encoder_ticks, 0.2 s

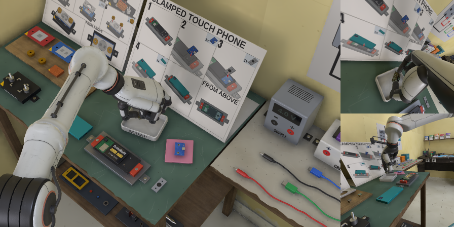R joints -43 24 81 -60 78 61, 618 356 42, 0 0 -100, 89 -46 0, 21, tips 24 37 155, 24 96 157, 9 64 89, -15 61 79, -31 59 72. Torso joints 274. Camera 179 -301 1050, 39 48 -78, 78 -63 0
1560,2319,2972,1360,2940,2745,21,24,37,155,24,96,157,9,64,89,-15,61,79,-31,59,72,274

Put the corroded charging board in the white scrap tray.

1562,2322,2986,1361,2924,2764,6,24,44,152,25,89,154,9,64,89,-15,61,79,-30,59,72,274
